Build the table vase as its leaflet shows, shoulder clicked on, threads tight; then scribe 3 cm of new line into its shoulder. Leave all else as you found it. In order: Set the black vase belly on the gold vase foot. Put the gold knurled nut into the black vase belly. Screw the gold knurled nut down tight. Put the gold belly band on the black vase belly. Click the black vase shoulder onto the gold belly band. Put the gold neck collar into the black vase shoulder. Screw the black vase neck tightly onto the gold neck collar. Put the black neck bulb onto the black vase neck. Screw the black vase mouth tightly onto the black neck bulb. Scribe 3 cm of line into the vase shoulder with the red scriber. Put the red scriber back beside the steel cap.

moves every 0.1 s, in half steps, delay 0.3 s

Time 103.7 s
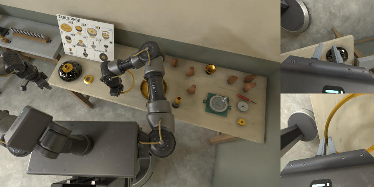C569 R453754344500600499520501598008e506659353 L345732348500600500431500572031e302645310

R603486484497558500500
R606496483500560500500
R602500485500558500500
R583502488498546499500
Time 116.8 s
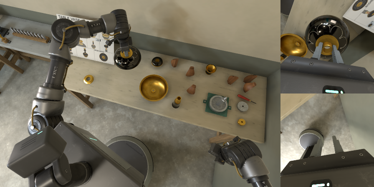C569 R585732248500600499585499448034e596645192 L473717393500600500483500599031e421634363

L582526458
L570522465500502500500
L554516473
L532508484
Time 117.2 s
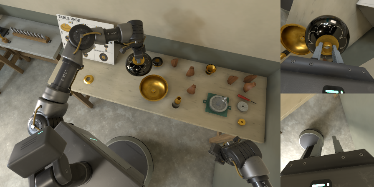C569 R585732248500600499585499448034e596645192 L489723386500600500485500599031e433637359

L517502490
hold
hold
hold
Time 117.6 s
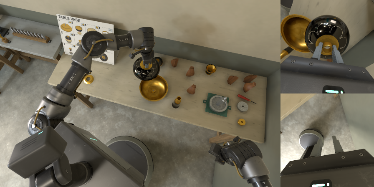C569 R585732248500600499585500448034e596645192 L499726381500600500485500599031e444641355

L500498500
L501498498
L501498491
L505498479
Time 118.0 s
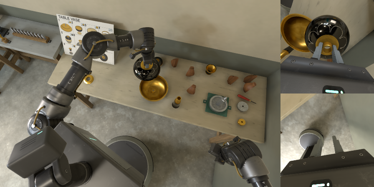C569 R585732248500600499585500448034e596645192 L499727380500600500485500599031e445642354

L515498456
L523498435
L529500420e510490490
L531500416498502499500e517480483
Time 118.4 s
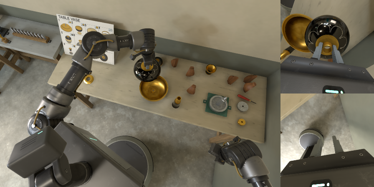C569 R585732248500600499585500448034e596645192 L501727376500600500485500599031e445642354

L531500416e521482481
L527502423e522494484
L520510443e518504489
L512516464
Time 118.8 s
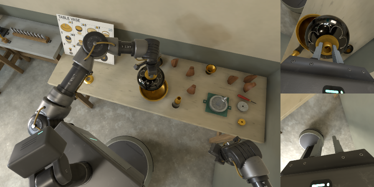C569 R585732248500600499585500448034e596645192 L506727362500600500486500599031e447640352

L505518486
L501520496
L498520499
L498516499
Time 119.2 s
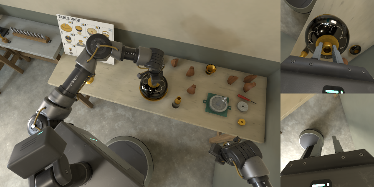C569 R585732248500600500585500448034e596645192 L510730351500600500486500599031e451640350

L500512500
L500512500
L500514500
L500514500
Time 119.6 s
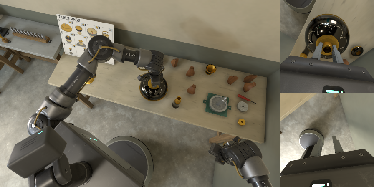C569 R585732248500600499585500448034e596645192 L510734351500600500486500599031e452643350

L498508499
L498504499
hold
hold
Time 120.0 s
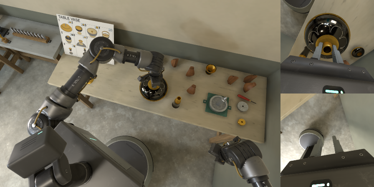C569 R585732248500600499585500448034e596645192 L510737351500600500486500599031e452645350

L500502500
L500506500
L500510500
L500516500
L500522500
L500526500
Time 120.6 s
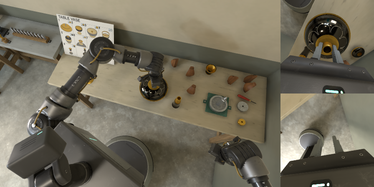C569 R585732248500600500585500448034e596645192 L510737351500600500486500599031e452646350

L500528500
L498528499
hold
L498526499
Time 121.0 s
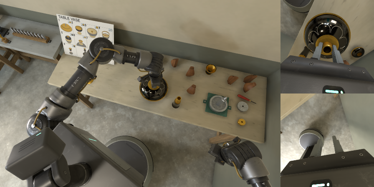C569 R585732248500600500585500448034e596645192 L510738351501600500485500599031e452646350

L498524499
L498520499
L498512499
L498504499
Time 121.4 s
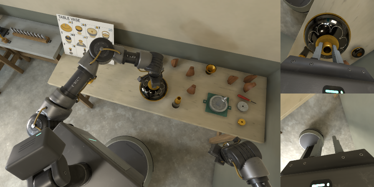C569 R585732248500600500585500448034e596645192 L510738351501600500485500599031e452647351

L498498499
L498492499
L498490499
hold
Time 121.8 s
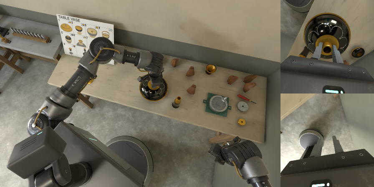C569 R585732248500600499585500448034e596645192 L510738351501600500485500599031e452646351

hold
L500494500
L501498498500500500525
L501500498
hold
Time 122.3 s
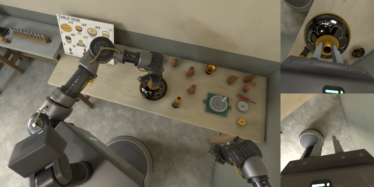C569 R585732248500600499585500448034e596645192 L510738351500600500486500599031e452646351

L498500499
hold
hold
hold
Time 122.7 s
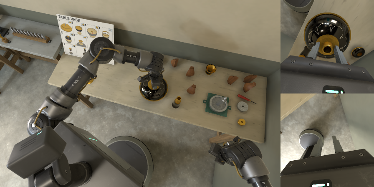C569 R585732248500600500585500448034e596645192 L510738351501600500486500599056e452646351

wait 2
L500496500
L497490500
L490478503
L476468505500500500540
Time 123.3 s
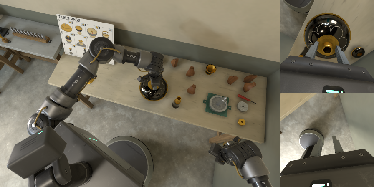C569 R585732248500600500585500448034e596645192 L510738351500600500485500599056e452646351

L452470512500500500540e454468523
L425480517500500500540
L405498525500502500529
L395512525
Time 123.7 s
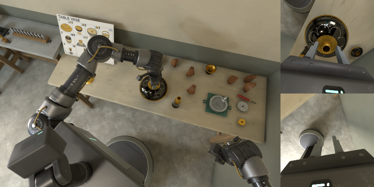C569 R585732248500600500585500448034e596645192 L508734352500600500486500599058e450644352

L391524527
L391530527e402508535
L390534526
L392534525499502502500
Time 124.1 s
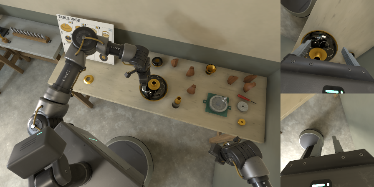C569 R585732248500600500585500448034e596645192 L490733356501600500486500599102e433641360

L391534524
L392534525
L392534525
L391534527e400516501
